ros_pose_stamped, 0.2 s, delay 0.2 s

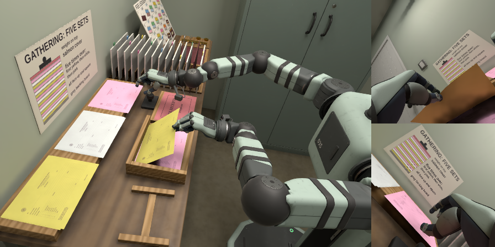R 743 -226 82, 64 1 -76, 76 0 64, 16, tips 13 19 104, 13 59 105, 5 37 62, -8 34 56. L 571 8 119, 84 0 -55, -54 -21 -82, 0, tips 12 -33 106, 14 -43 106, 5 -37 58, -8 -35 51. Base. Camera 513 591 610, 4 -78 -63, -98 -14 11
right_pose: {position: {x: 0.7432, y: -0.2263, z: 0.0819}, orientation: {x: 0.662, y: 0.666, z: 0.245, w: 0.240}}
right_gripper: {position: 0.0164}
right_thumb: {thumb_x: 0.0125, thumb_y: 0.0191, thumb_z: 0.1043}
right_index: {index_x: 0.0128, index_y: 0.0595, index_z: 0.1052}
right_middle: {middle_x: 0.0054, middle_y: 0.0367, middle_z: 0.0624}
right_ring: {ring_x: -0.0080, ring_y: 0.0341, ring_z: 0.0558}
left_pose: {position: {x: 0.5706, y: 0.0084, z: 0.1188}, orientation: {x: -0.683, y: 0.555, z: -0.370, w: 0.297}}
left_gripper: {position: 0.0000}
left_thumb: {thumb_x: 0.0119, thumb_y: -0.0328, thumb_z: 0.1057}
left_index: {index_x: 0.0139, index_y: -0.0433, index_z: 0.1055}
left_middle: {middle_x: 0.0054, middle_y: -0.0365, middle_z: 0.0576}
left_ring: {ring_x: -0.0084, ring_y: -0.0345, ring_z: 0.0509}
base: {forward: 0.0000, left: 0.0000, turn_left: 0.000}

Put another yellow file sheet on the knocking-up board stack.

right_pose: {position: {x: 0.7435, y: -0.2274, z: 0.0817}, orientation: {x: 0.662, y: 0.666, z: 0.245, w: 0.240}}
right_thumb: {thumb_x: 0.0127, thumb_y: 0.0189, thumb_z: 0.1043}
right_index: {index_x: 0.0127, index_y: 0.0598, index_z: 0.1052}
right_middle: {middle_x: 0.0053, middle_y: 0.0366, middle_z: 0.0625}
right_ring: {ring_x: -0.0080, ring_y: 0.0341, ring_z: 0.0554}
left_pose: {position: {x: 0.5444, y: 0.0096, z: 0.0541}, orientation: {x: -0.683, y: 0.586, z: -0.335, w: 0.279}}
left_gripper: {position: 0.0005}
left_thumb: {thumb_x: 0.0130, thumb_y: -0.0421, thumb_z: 0.1030}
left_index: {index_x: 0.0150, index_y: -0.0365, index_z: 0.1035}
left_middle: {middle_x: 0.0054, middle_y: -0.0365, middle_z: 0.0575}
left_ring: {ring_x: -0.0084, ring_y: -0.0347, ring_z: 0.0515}
base: {forward: -0.0001, left: 0.0000, turn_left: 0.000}
